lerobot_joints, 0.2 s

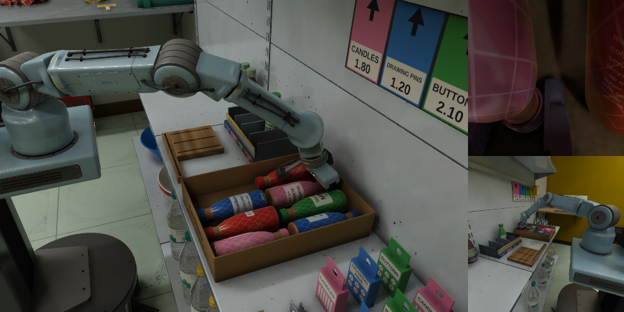R joints 36 77 24 54 -33 41 -27, 734 -306 26, 34 -1 -94, 1 100 -1, 42. Torso joints 434. Camera 232 -980 641, 29 79 -54, 94 -35 -1
{"j1.pos": 36.1, "j2.pos": 76.6, "j3.pos": 24.0, "j4.pos": 53.5, "j5.pos": -32.9, "j6.pos": 40.8, "j7.pos": -27.2, "grip.pos": 58, "t1.pos": 434.0}

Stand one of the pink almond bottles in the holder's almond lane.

{"j1.pos": 36.1, "j2.pos": 76.6, "j3.pos": 24.0, "j4.pos": 53.4, "j5.pos": -32.9, "j6.pos": 40.9, "j7.pos": -27.3, "grip.pos": 42, "t1.pos": 434.0}
